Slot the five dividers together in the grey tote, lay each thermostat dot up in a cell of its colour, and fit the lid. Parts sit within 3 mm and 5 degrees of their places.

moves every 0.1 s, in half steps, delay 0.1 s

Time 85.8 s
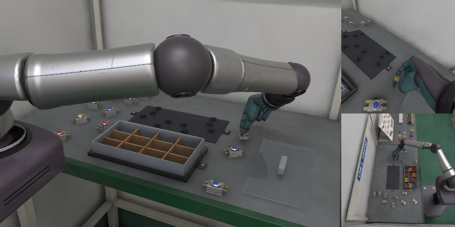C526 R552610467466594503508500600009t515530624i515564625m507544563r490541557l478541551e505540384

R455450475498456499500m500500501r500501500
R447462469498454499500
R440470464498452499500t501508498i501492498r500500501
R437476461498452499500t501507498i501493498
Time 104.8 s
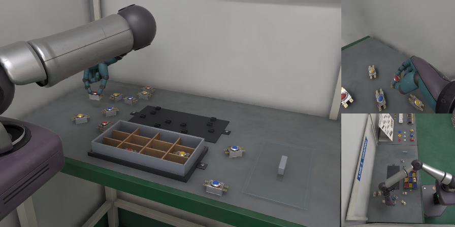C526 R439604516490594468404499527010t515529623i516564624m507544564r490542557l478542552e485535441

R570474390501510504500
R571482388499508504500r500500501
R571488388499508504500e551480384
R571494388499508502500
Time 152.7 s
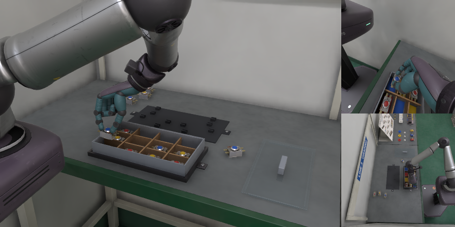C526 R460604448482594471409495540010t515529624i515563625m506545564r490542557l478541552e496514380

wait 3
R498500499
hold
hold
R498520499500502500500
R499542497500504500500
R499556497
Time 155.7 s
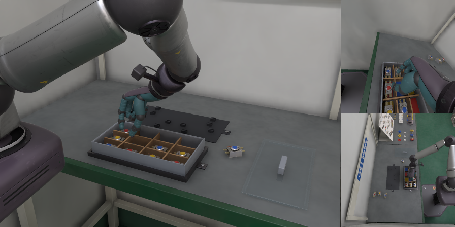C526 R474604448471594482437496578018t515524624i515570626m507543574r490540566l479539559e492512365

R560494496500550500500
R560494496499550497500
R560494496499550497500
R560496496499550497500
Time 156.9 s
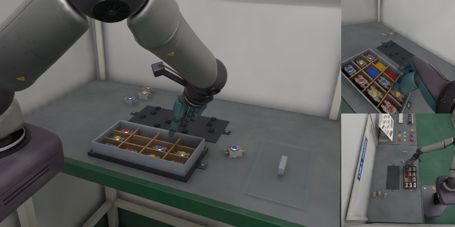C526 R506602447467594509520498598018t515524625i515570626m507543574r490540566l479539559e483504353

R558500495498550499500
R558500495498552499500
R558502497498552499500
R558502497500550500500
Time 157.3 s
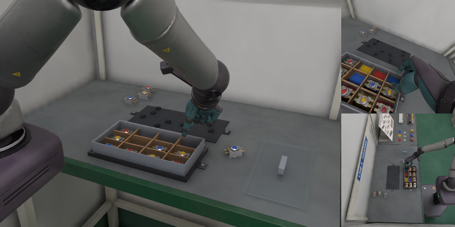C526 R515602447470594518547499588018t515524625i515570626m507543574r490540566l479539559e481501355

R558502497500550500500
R558502497498550499500
R558502495498550499500
R558504497498550499500
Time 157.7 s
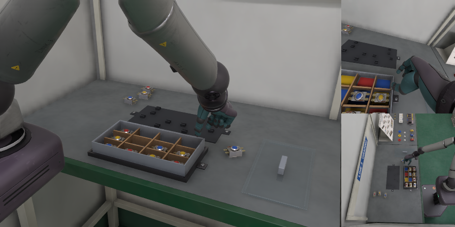C526 R525603446476594525570499571018t515524625i515570626m507543574r490540566l479539559e480497360

R558506497498550499500
R558506497500552500500
R558508497500552500500
R558510497500552500500
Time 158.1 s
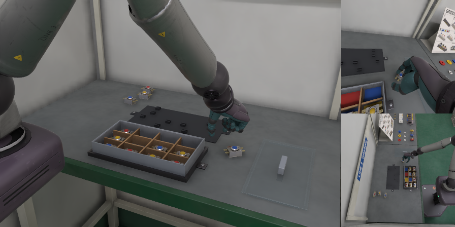C526 R534604446482594530585500552018t515524625i515570626m507543574r490540566l479539559e480495367

R549514497498546499500
R539516498498540499500
R524514497499528497500
hold
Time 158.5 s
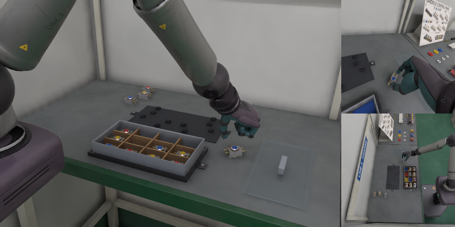C526 R544607446491594533597500526018t515524625i515570626m507543574r490540566l479539559e481492380

R505504497
R500502500500502500500
R498500499
hold
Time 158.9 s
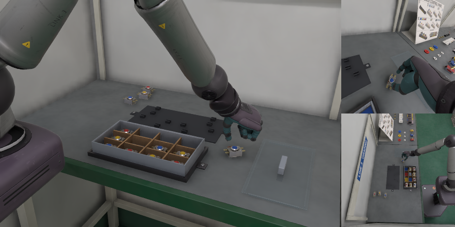C526 R545608446493594534598500521018t515524625i515570626m507543574r490540566l479539559e481492382

hold
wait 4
R494518511500502500500
R493538521500504500500
R493550521
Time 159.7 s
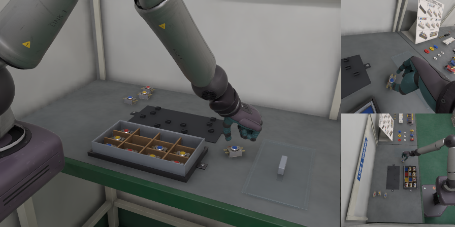C526 R545608446493594534598500521018t515524625i515570626m507543574r490540566l479539559e481492382

R496548513
R497534503
hold
R496506499
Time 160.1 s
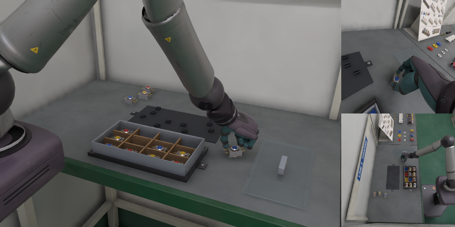C526 R544616449493594534598500519018t515524625i515570626m507543574r490540566l479539559e487498384

hold
Rt500505500i500493500
R498502499
Rt500505500i500498500
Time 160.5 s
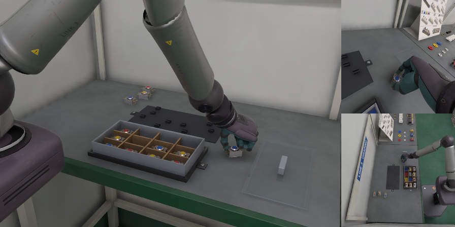C526 R544617449494594534598500519015t515526625i515568626m507543574r490540566l479539559e487498384

Rt500505500
Rt500506500
hold
Rt499507499
Rt499507499i500499499
Rt499504499
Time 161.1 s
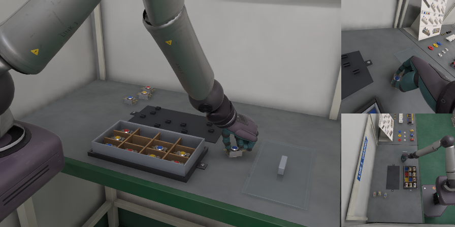C526 R544617449493594534598500519009t516531625i515568626m507543574r490540566l479539559e487498384

Rt500506498i501491498
Rt500511496i502487497m500500497r500500498l501501498
Rt500515495i502483496r500500497
Rm500500497r500500497l501500497
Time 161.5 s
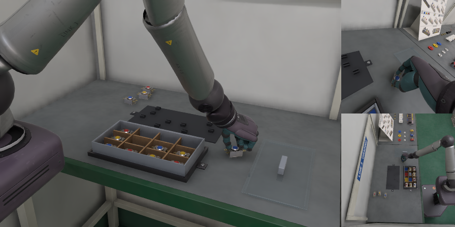C526 R544617449494594534598500519008t516532625i515566625m507543573r490540565l479539558e487498384

Rm500500497r500500497l500500498
Rt501516495m500500497r500500497l500500498
Rm500500497r500500497l500500498
hold
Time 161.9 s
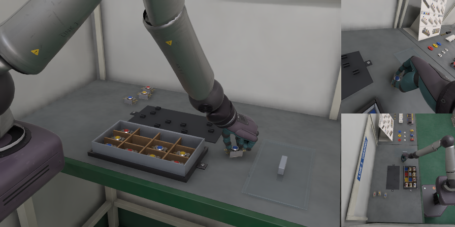C526 R544616449494594534598499519008t516531625i515565626m507543568r490540560l479539554e487498384

Rm500500497r500501497l500501498
hold
R496488499m500500497r500501498l500501498
R496462499
R487436500500508500500t500514496i502487496m500501498r500501498l500501498
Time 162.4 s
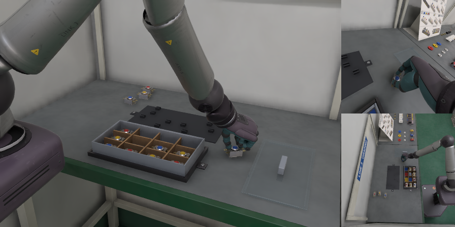C526 R544615449493594534598500519008t516531625i515565626m507543564r490541558l478541552e486497384

R472420502499522497500t500509497i501492497
R449422503499536497500t500508498i501493498r500502499l500501500
R429436505499544496500m500500501r499501501
R413452504499548496500t501509498i502491498
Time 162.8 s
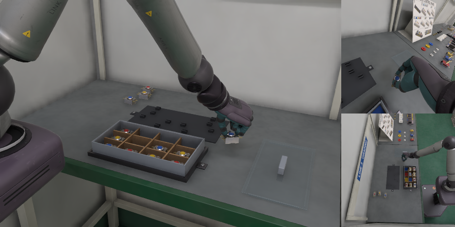C526 R540605449498594534600499507008t515532625i515565625m507544563r490542556l478542551e476487391

R405466503499548496500t501511497i502490497e399448579
R399482502499548496500t501512497i502488497m500501499r500501499e414464565
R397498501499548496500t501513496i501487496l500500499
R406514500499544497500t501515495i501485495
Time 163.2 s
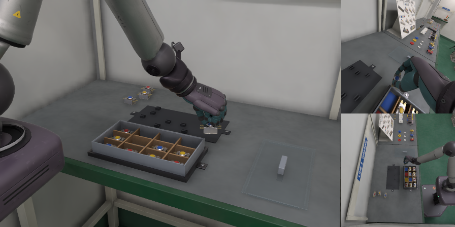C526 R525599451510594533598497481008t515532625i516565626m507545564r490543557l478542552e460478405

R427524500497538497500i502485495
R453528498496528499500
R473520498t501514495i502486496
Rt501510497i501491498
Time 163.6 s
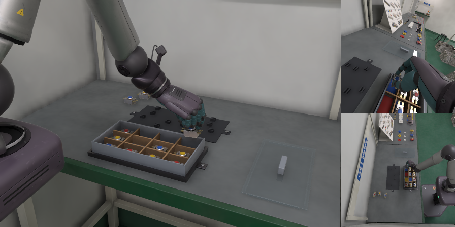C526 R514603451518594530592495461009t515531625i515565625m507545563r490543556l478542551e455478412

R494502498500502500500t501508498i501493498
R499500497m499499501r500499501l501499501
hold
R501502498m500500502
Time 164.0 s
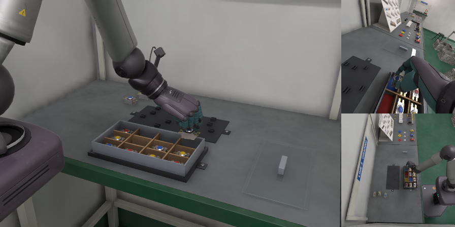C526 R513604451518594529591495459008t515531625i515565625m506545564r490542557l478541551e456478414

R501520498500502500500
R499540497500504500500
R498556499
R498558499r500500501l500500501
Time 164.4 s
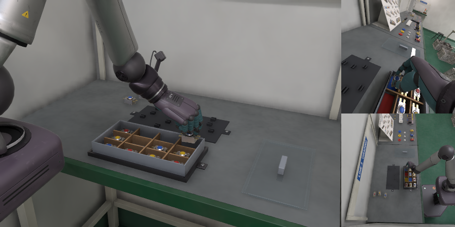C526 R514607451519594529591495458008t515532625i515565625m507545565r490542557l478541552e458480415

R498544499t501504499i501495499m500500502r500500502
R499530497t500498500i500500499m500498504r500497504l500499503
Rt500494500i500503500m499499508r500500505l501498506
Rt500494500r500499504
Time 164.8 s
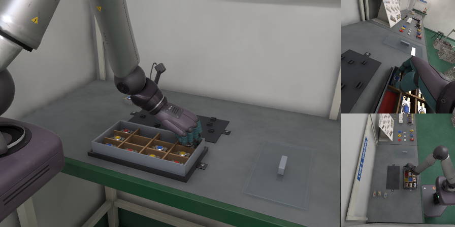C526 R513615451519594529591495458009t515531625i515565625m507543568r490540560l478540554e464485420

Rm500500505l501499504
Rm500500502r500500502
R500500500t500497500i499502500r500500502
Ri499503500r500500502
hold
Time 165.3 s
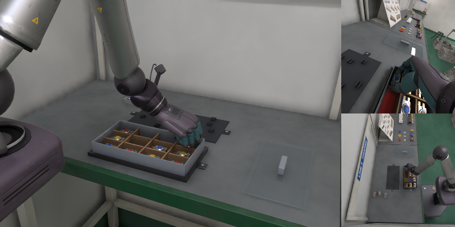C526 R513615451519594529591494458013t515527624i515567625m506543574r490540565l479539559e464486420

Rt500496501
R498482499t500495501i499505501
R499448497t500494500
R489422515502502501500t501494500
R469414545502504501500t500499500i500499500
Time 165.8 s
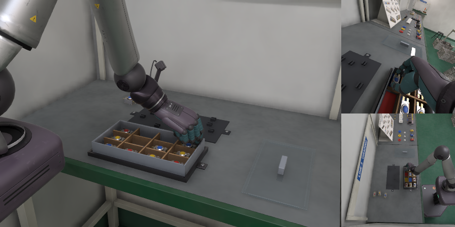C526 R514611451519594529590495458020t515523624i515571626m506543574r490540566l479539559e462484419

R447428580t500502500
R433446605501504503500
R426464615501506503500
R420478620501506503500t500501500e489514543
